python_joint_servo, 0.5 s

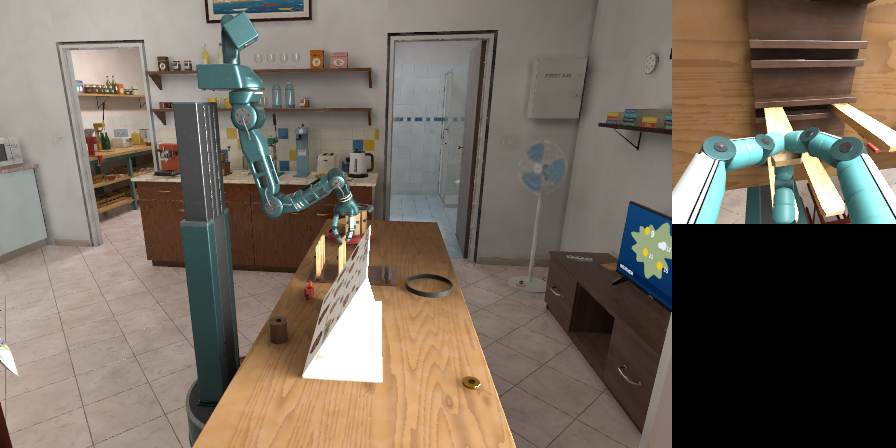R joints 5 9 113 26 -101 125, 441 -9 129, -1 -17 -99, -53 -83 15, 6, tips 0 -7 149, 7 4 149, -16 9 153. Torso joints 798. Base. Camera 530 -1554 635, -8 96 -28, 100 8 0
arm.servo_j([0.086, 0.149, 1.972, 0.454, -1.763, 2.187])
arm.gripper.move(0.006)
arm.move_thumb(0.000, -0.007, 0.149)
arm.move_index(0.007, 0.004, 0.149)
arm.move_middle(-0.016, 0.009, 0.153)
torso.move(0.798)
base.move(0.000, 0.000, 0.000)

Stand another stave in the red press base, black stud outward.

arm.servo_j([0.084, 0.152, 1.972, 0.454, -1.763, 2.189])
arm.gripper.move(0.032)
arm.move_thumb(0.000, 0.017, 0.131)
arm.move_index(-0.023, -0.013, 0.120)
arm.move_middle(0.025, -0.015, 0.116)
